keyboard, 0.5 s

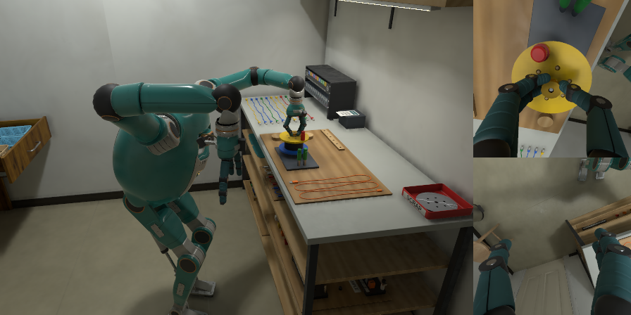R -31 489 823, 0 100 0, 21 0 98, 126, tips 0 -75 146, 12 74 147, -12 74 147. L 260 656 1561, 1 100 -1, -94 1 -35, 17, tips 0 18 144, 12 -10 145, -12 -20 147. Base. Camera 785, -1 45 89, 100 2 0

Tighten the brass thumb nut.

L> a2 r4 w7 q2 z7 thumb 0 30 14 index 0 -16 6 middle 0 -34 13 B 0 0 -0.1
